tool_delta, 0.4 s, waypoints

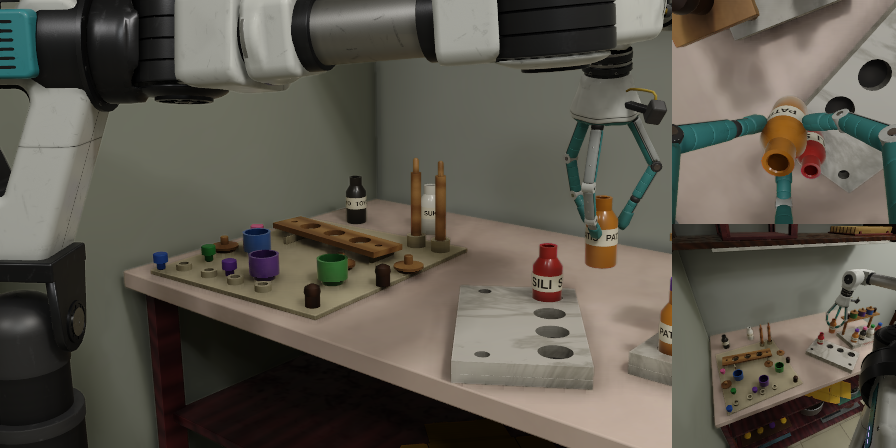R 343 317 1151, 7 99 15, -100 6 4, 36, tips 0 -24 199, 21 12 199, -21 12 199. Base. Camera 467, -1 26 97, 100 3 0

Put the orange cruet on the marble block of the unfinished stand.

R643585499489495444485t500511498i484491494m516491495 B500500500
